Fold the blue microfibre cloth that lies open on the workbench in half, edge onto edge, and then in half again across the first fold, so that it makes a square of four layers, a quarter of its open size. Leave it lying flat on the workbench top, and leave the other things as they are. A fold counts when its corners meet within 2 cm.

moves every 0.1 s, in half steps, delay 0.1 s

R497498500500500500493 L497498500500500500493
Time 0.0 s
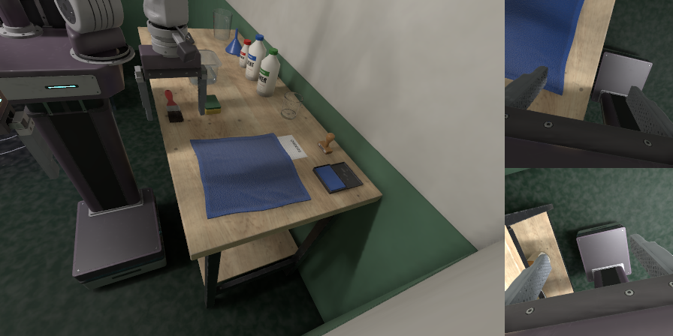C547 R414587309500600500408500461110e366495344 L467589370500600500408500461110e427478397

R504500516500494497500 L507500510500496500500
R515502535499482493485 L522502523500488500485
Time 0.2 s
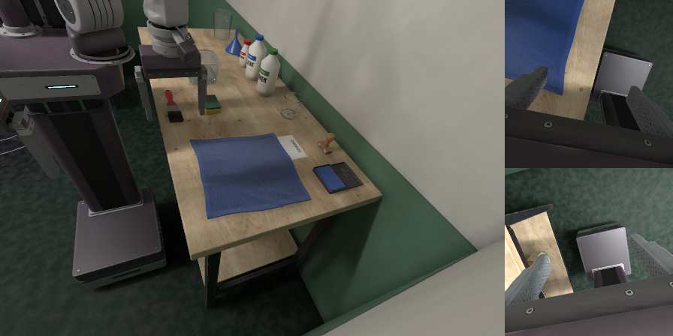C547 R414587309500600500408500461110e366495343 L467589370500600500408500461110e428478397

R525504554499472490500 L536504534499480499500
R532506564500466489478 L545506540499476499493
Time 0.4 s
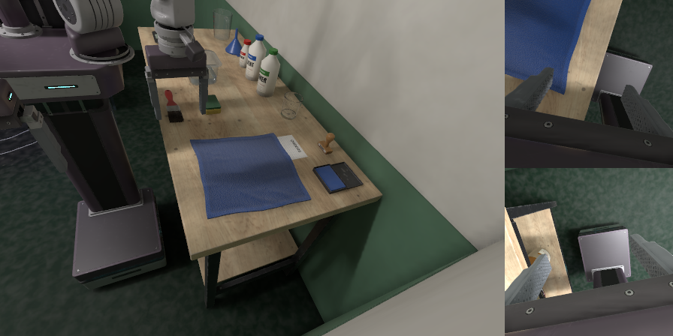C547 R416587313503600500411502454110e365494345 L470589373500600500410500456095e429479398

R533508568502464487500 L548508543499474499500
R533508568500464486472 L548508543500474500493
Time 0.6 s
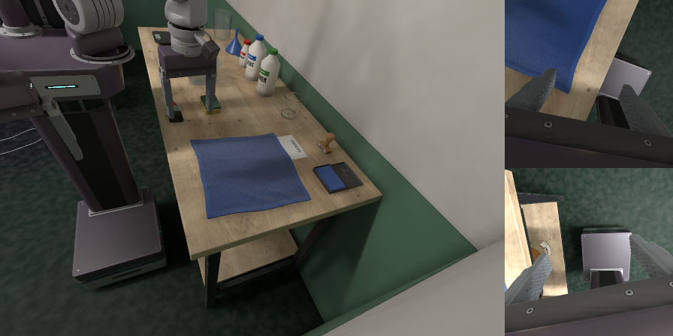C547 R419588319506600500416505445109e366493348 L474590376500600499413499450088e432479398

R532508567500464486500 L549508541501474499500
R532510567502464487493 L549510541500474497493
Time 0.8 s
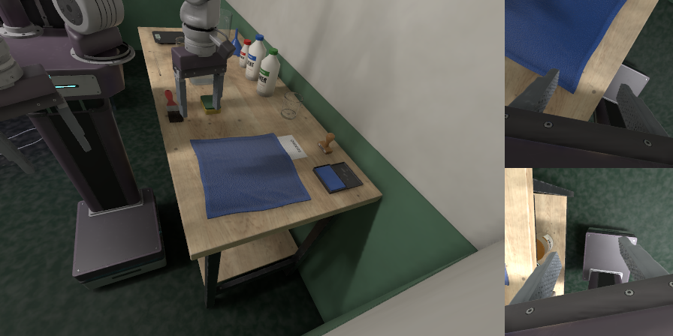C547 R423589326511599501425509435081e366492351 L479591380499600498419498442081e435480399

R532512567502464487500 L549510544500474497500
R532512567500464486493 L549510544501474499492
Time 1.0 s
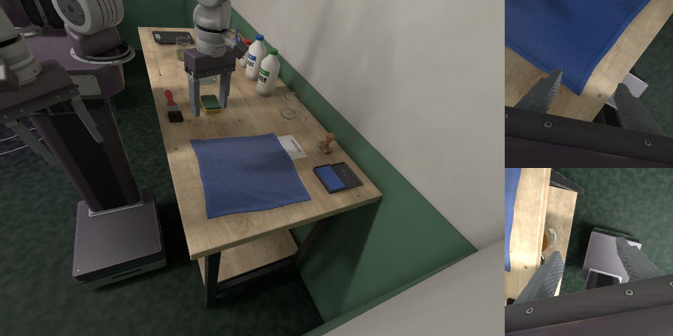C547 R427590333515599503435512425074e366491354 L485592385500600498425499434074e439482400

R535510567500464486500 L551512543500472500500
R535512567500464486492 L551512543499472499493
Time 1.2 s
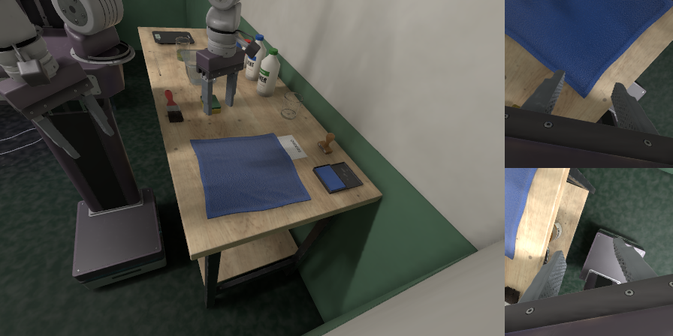C547 R432592342520598505449515415067e367491356 L492594390500600498433498426066e443483401

R533514565503464486500 L549514544500474497500
R531514565503464486493 L548514543500474497493
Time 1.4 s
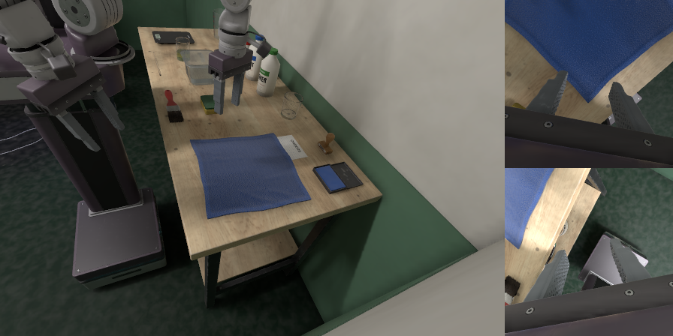C547 R436593349524597508461517409059e368491358 L497595395500600497441498419059e448485403

R532516567502464484500 L549516541501472499500
R532518567502466484493 L549516541501472499492
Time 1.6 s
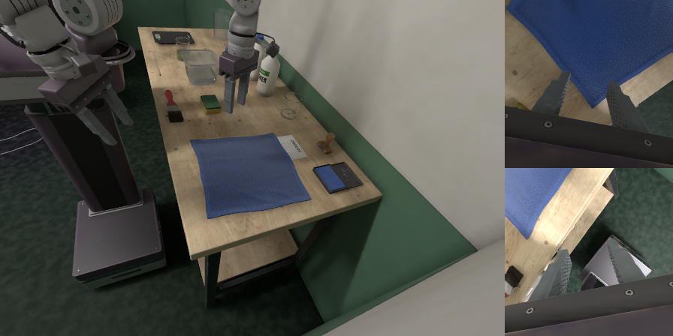C547 R439595356527595512475519405052e370492360 L503597400500600497449498414052e452488405

R533518565502466484500 L549518541499474499500
R533518565502464484496 L549520541499474499496
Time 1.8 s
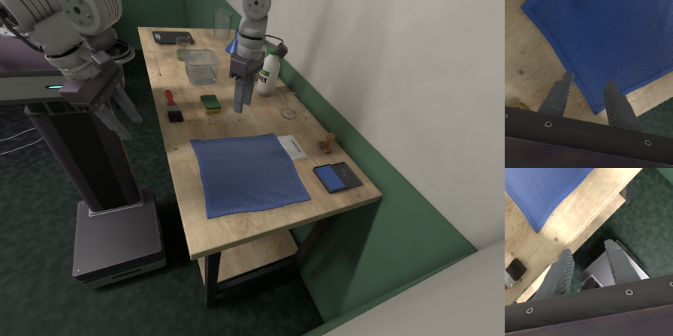C547 R443597363530594516488520403045e372494362 L508599404500600497458498409044e456491406

R533522565500464483500 L549522541500472497500
R533524563500466483500 L548522543501472499500
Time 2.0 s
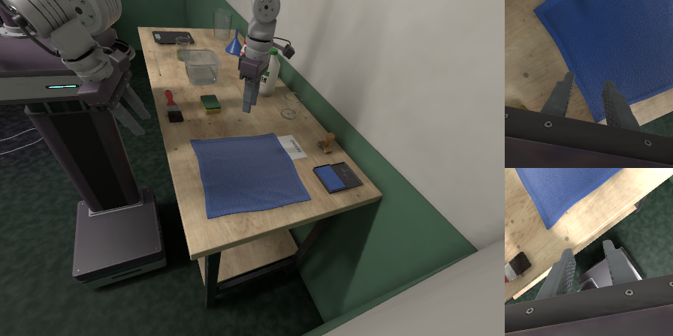C547 R447599370533592520502521402041e375495364 L514602409501600497468497405040e460494409

R532524564500466483500 L548524540500474497500
R532526564500464483500 L546526539499474499500
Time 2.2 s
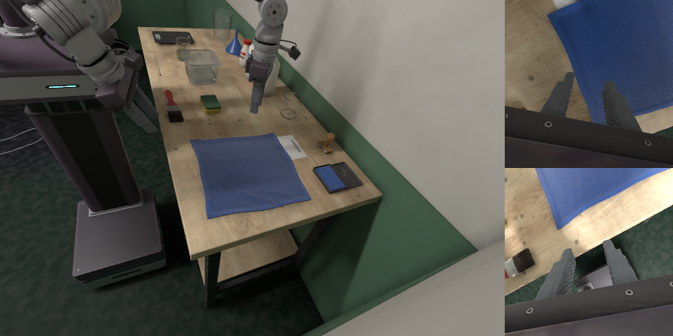C547 R450602377536590524515520403041e377498365 L519604413501600497477497403040e465498411

R533530563499464482500 L546528539499472499500
R532532561500466480500 L543532539500472500500
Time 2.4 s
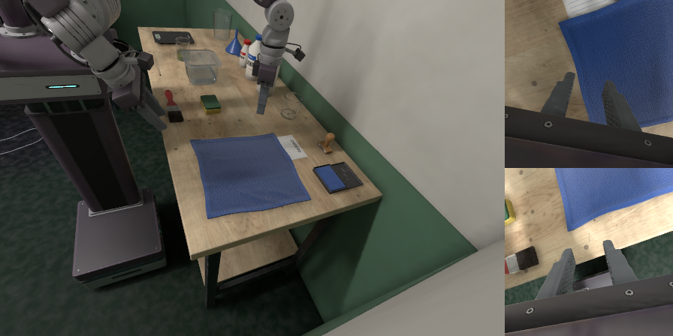C547 R454605384537588528529518406041e380501367 L524607417501600496487496401040e468503413

R531536560500466480500 L542536537501474499500
R531538557500466480500 L541538533500474497500
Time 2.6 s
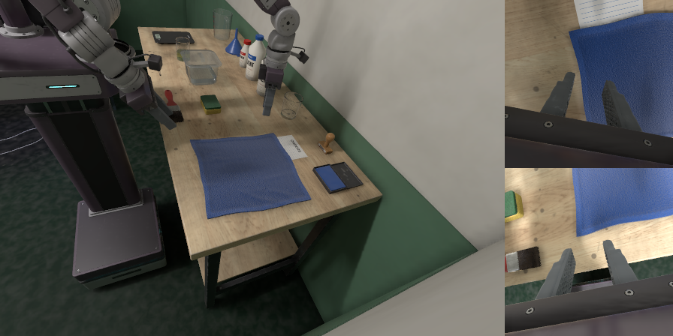C547 R458609390540586533542515410041e384505369 L529611421501600496497496400040e472509416

R531542554499468479500 L538542530500474497500
R531548551499468479500 L532548527499474499500
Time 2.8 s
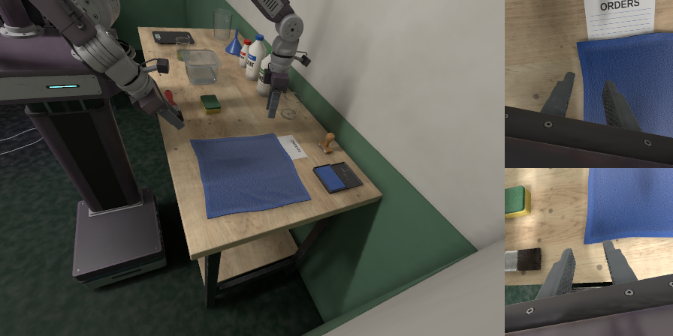C547 R461614396541583537554511416041e387510371 L534616425502600496507496400040e476515418

R528552546499470479500 L528552523499474499500
R524554538497472477500 L522554517499474499500
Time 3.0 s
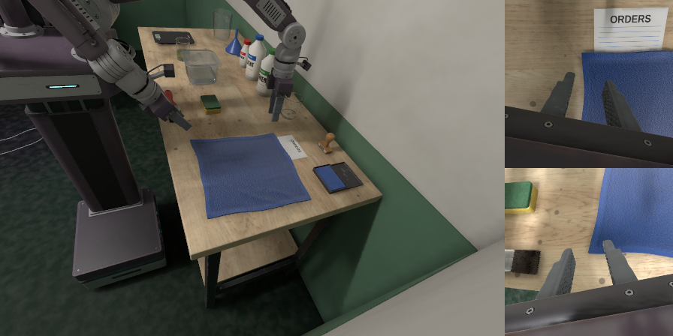C547 R464618400542581540561507421041e390516372 L536620427502600496514496401040e478522420

R518550527499476479500 L514550509499478499500
R511542517497480483500 L506540503499484499500
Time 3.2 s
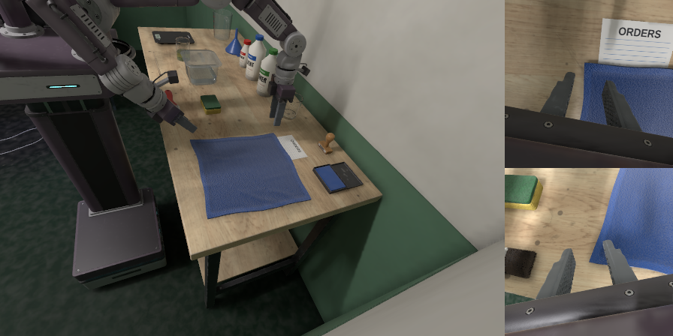C547 R467625406544578545571500430041e393523374 L540627429503600495526495404040e480529421

R506526506500488489500 L500524500501490499500
R501510501500496494500
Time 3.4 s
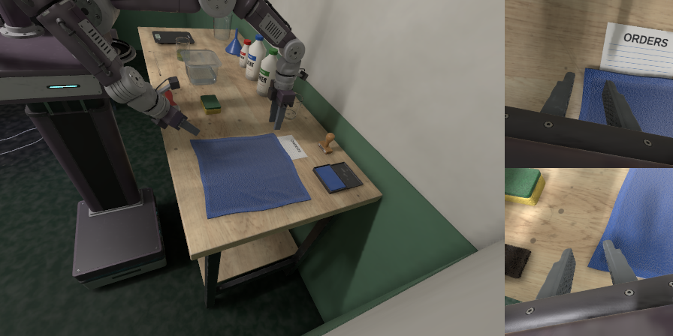C547 R468629407545576547576495435041e395528374 L540631430503600495531494405040e481534422

hold
hold
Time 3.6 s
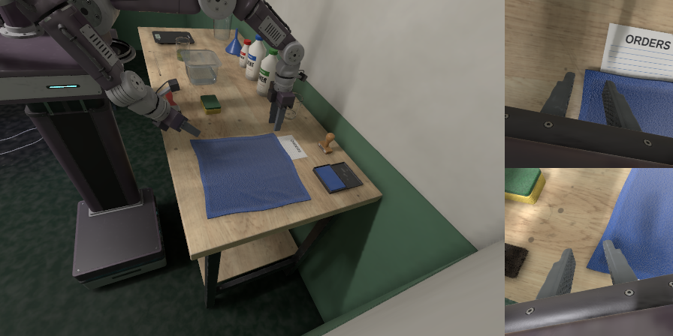C547 R469630407545575547576494436041e396530374 L540632430503600496532495405040e482534422

L497498500
R497498500
hold
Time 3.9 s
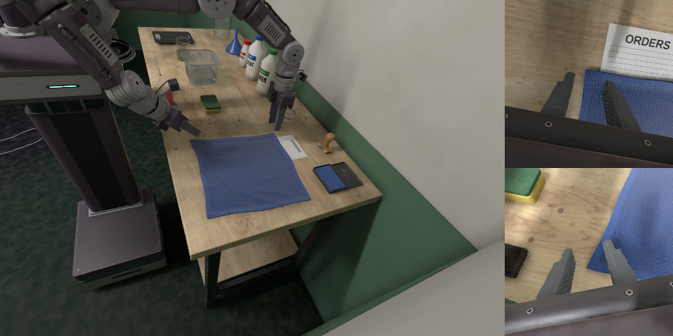C547 R469630407546575547576494435041e395530374 L540632430503600496532495405040e482534422

L496496499
hold
hold
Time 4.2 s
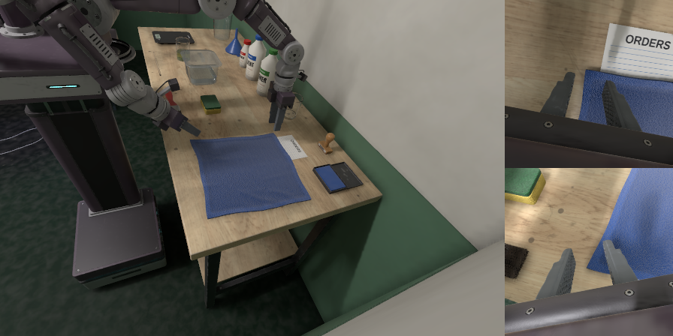C547 R469630407546575547576494435041e395530374 L540632430503600496532495405040e482534422

R497502500 L496500499
R501516501 L496516496
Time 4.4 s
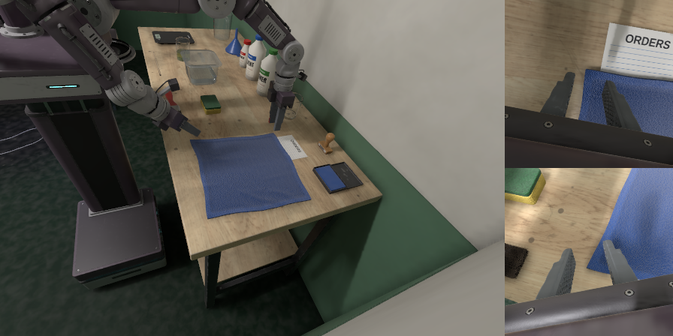C547 R468630407546575547576494435041e395530374 L540632430503600496532495405040e482534422

R506532503 L494534491500498500500
R506540503 L496542490
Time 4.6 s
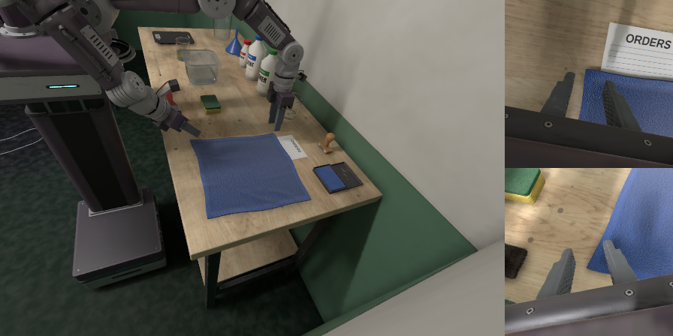C547 R469631408546575547576495435041e396531374 L540633430503600496532495405040e482535421

R504540501 L499540493
R501534501 L497534494
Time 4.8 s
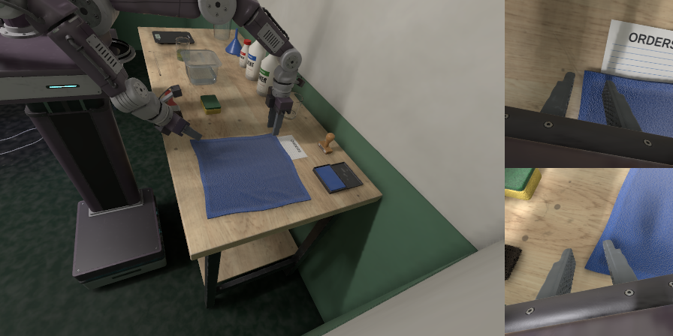C547 R470635408545576547576495435041e397536374 L540637429503600496532495406040e482538421

R500526500 L497524497
L496512499
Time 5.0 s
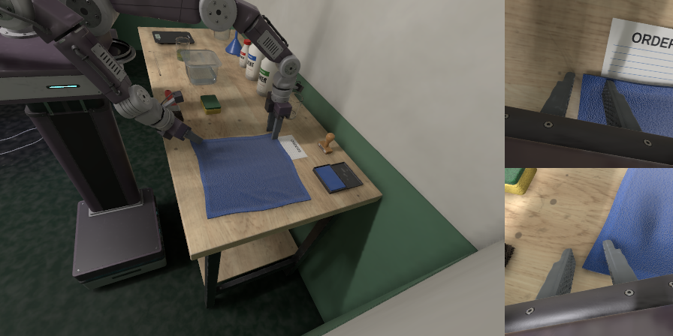C547 R470640408545576547576495436041e397540374 L540642428503600496532495406040e483541421

R497510500
R497512500499498501500
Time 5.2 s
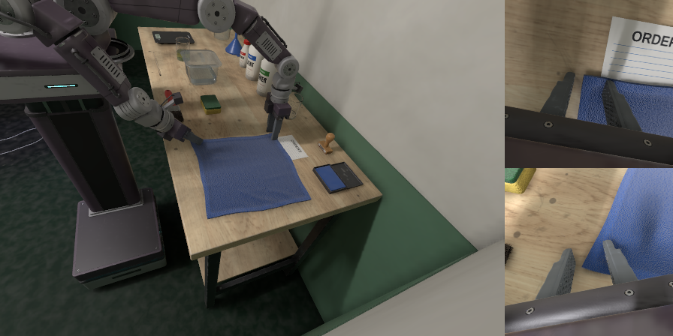C547 R470640408546575548576494435041e397541374 L540642428504600496532495406040e483542421

hold
hold
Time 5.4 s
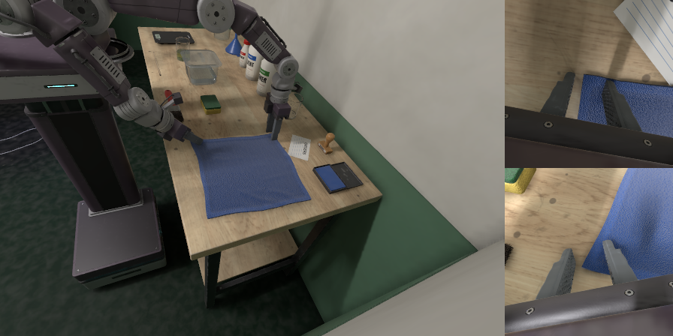C547 R470640408546575548576494436040e397541374 L540642428504600496533495406040e483542421

R499506499499500501488 L499506499500500500488
R501504499499500501476 L500504497500500500476
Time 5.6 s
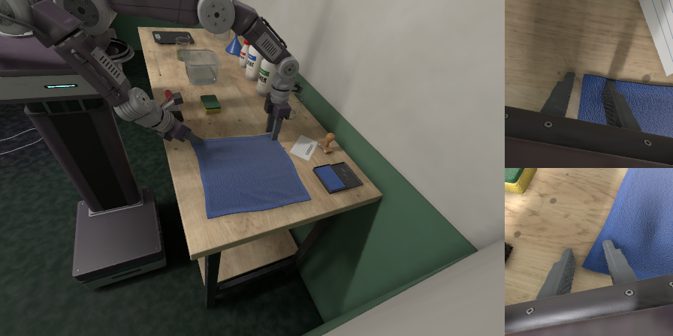C547 R470640408546575548577494436040e397541374 L540642428504600496533495406040e483543421

R503502497 L500502497
R503502497499500501470 L497504497500500500492
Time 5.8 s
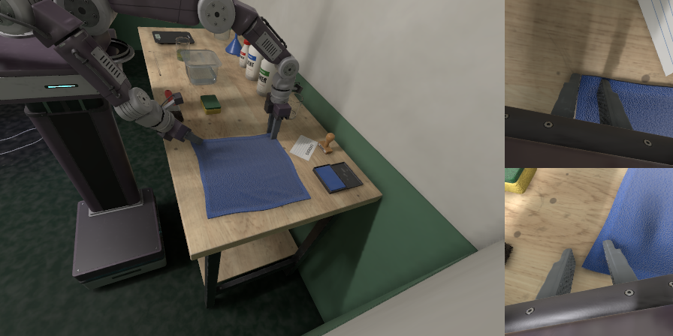C547 R470640408546575548577495436041e397541374 L540642428504600495533494406026e483542421

R501504499 L499504496500500500492
hold
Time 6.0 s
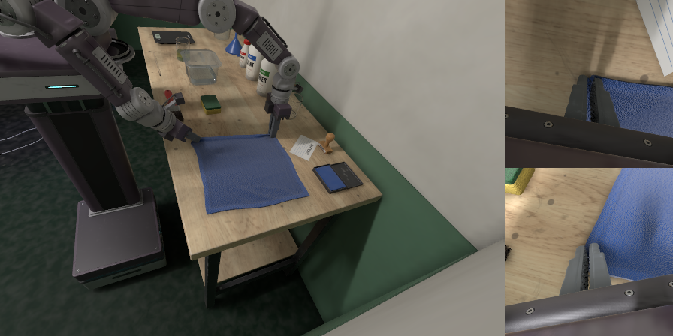C547 R471640408545575548577494436005e397541374 L540642428504600495533494406008e483542421

R500504497500500500500 L499504496
R501504499
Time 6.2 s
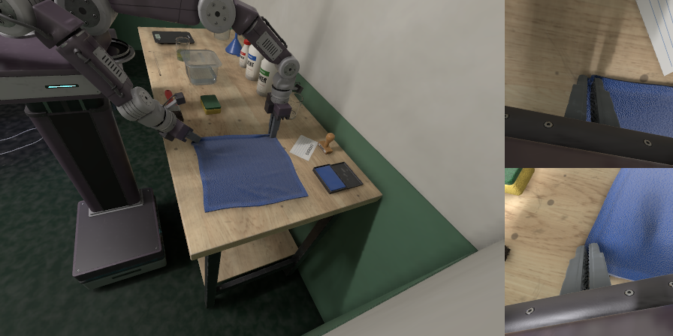C547 R472640408545575548577494436005e397542374 L540642428504600495533494406008e483542421

R500502497
R499498499 L499498496
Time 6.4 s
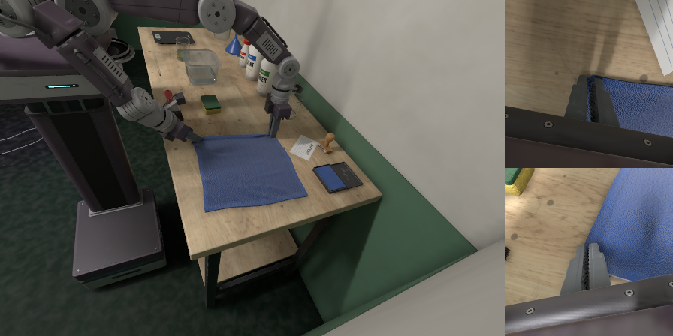C547 R472640408546575548577494436005e397542374 L540642427504600495533494406008e483542421

R497482500500500503500 L499482499
R499460501499500504500 L497460500500500497500
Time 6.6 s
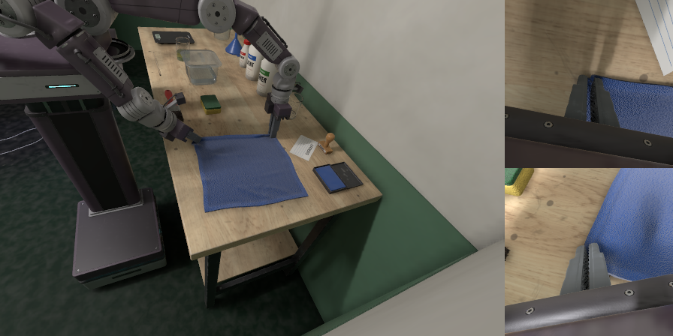C547 R472640408546575548577494436005e397542374 L540642427504600495533494406008e483542421

R501434496496506507500 L497434494501500496495
R503420486494512508500 L499418484503500494500
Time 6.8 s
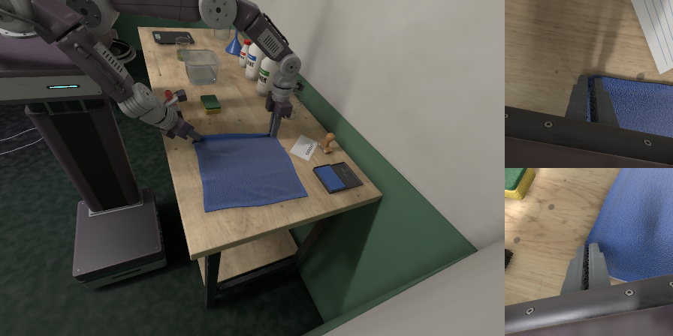C547 R473636408544576548577495436004e397539374 L540638427504600495532494406007e482538421

R507416470491520511500 L506414469503500494500
R515424455489528511500 L513420453501500496500
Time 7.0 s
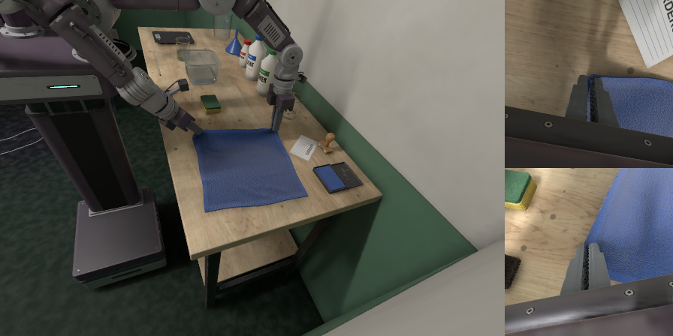C547 R473628407544578544574496433004e396531375 L541630426506600496532494406004e481530419

R522436439487530510500 L519436439501500496500
R525450431487530510500 L523450430501500496500
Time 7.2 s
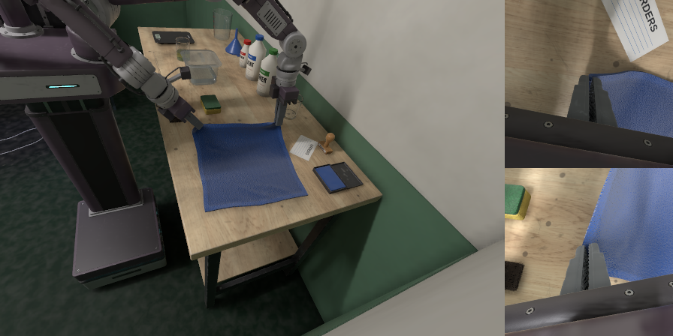C547 R475620402545582536567496426004e394525375 L542621421508600497532494406004e480524416

R525466422487532510500 L526466421501500496500
R526480415486532508500 L525480417500500494500
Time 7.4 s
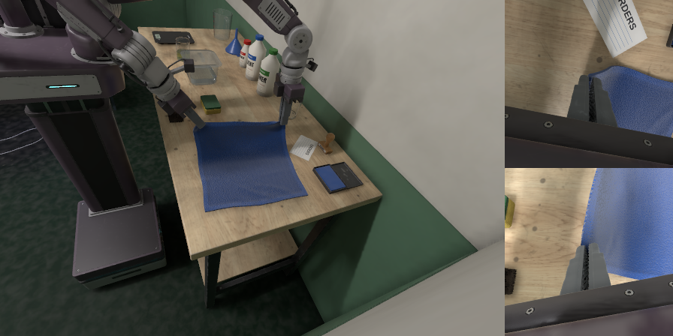C547 R478614395545585528559495420004e393522374 L545616414510599498532494406004e479522412

R526496415486532508500 L525494417500500494500
R525508417486532508500 L526504418500500494500
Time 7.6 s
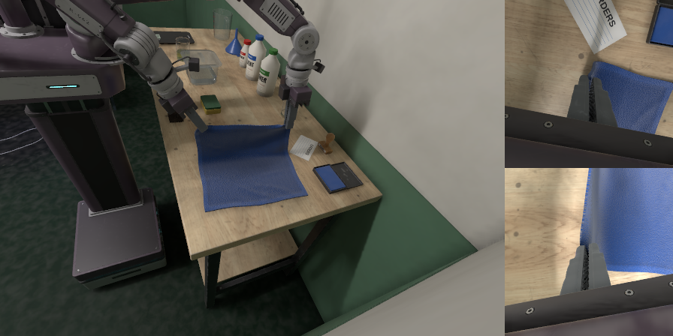C547 R481612387545587519550493414004e393522373 L548614405512599498532494406004e480523407

R522516425486530506500 L523516427500500494500
R518520438487524504500 L519520439497500494500
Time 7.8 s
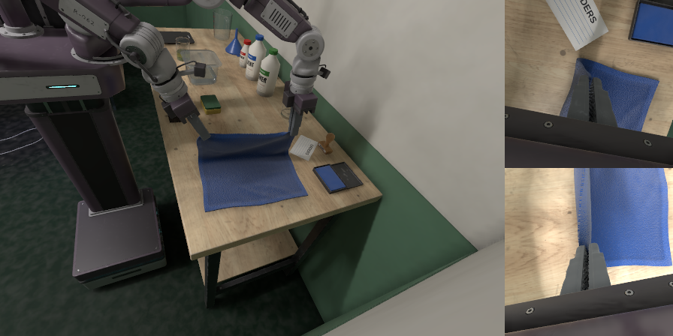C547 R484612378544589509540490409004e395527372 L551614397513599499532494406004e481526402

R507514465493514504500 L509514466
R500506489 L500502489
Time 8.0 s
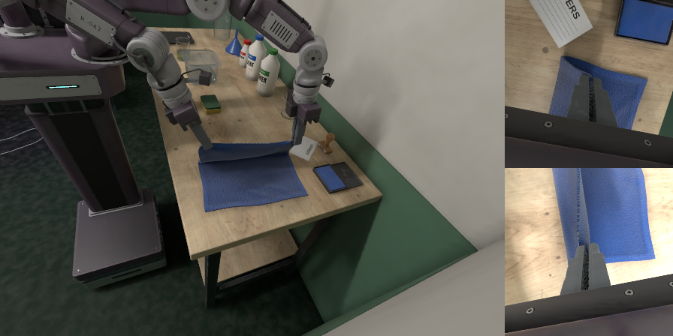C547 R486614371543590502532487406004e396532371 L553617390515599498532493406004e482531399

R496500501499502499500
L494496503
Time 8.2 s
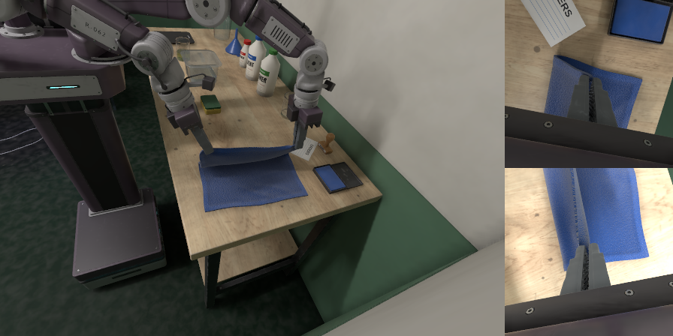C547 R487615369542591500530486406004e397535371 L554617388515599498532493406004e482532398

hold
R497498500
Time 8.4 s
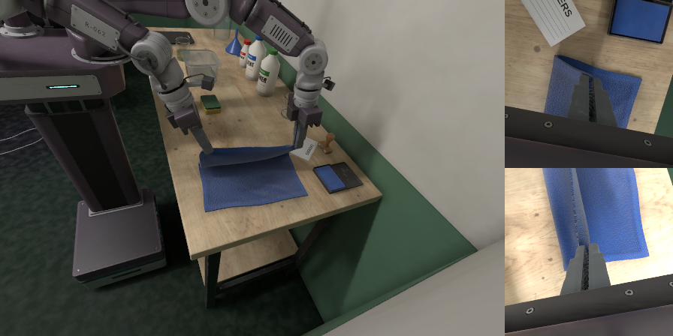C547 R487615369542591499529486405004e396534371 L554617388516599497532492406004e482532398

hold
hold
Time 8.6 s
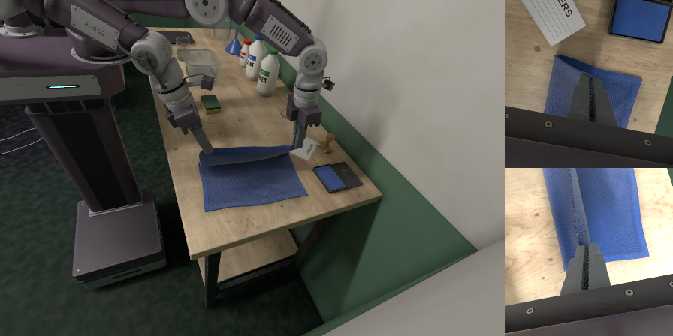C547 R487615369542591499529485405004e396534371 L554617388516599497532492406004e482532398

L496498501501500499500
hold
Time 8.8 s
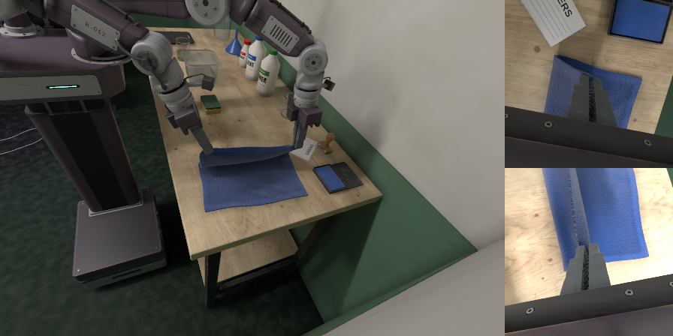C547 R487615369542591499529486405004e396534371 L554617388516599497532492406004e482532398

hold
hold
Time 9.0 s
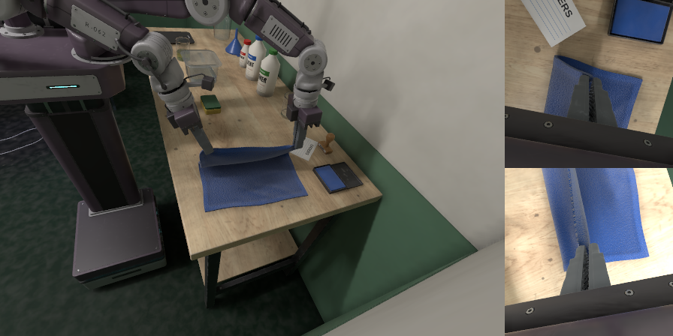C547 R487615369542591499529486405004e396534371 L554617388516599498532493406004e482531398

hold
R506512475499502493500 L509510472499502493500
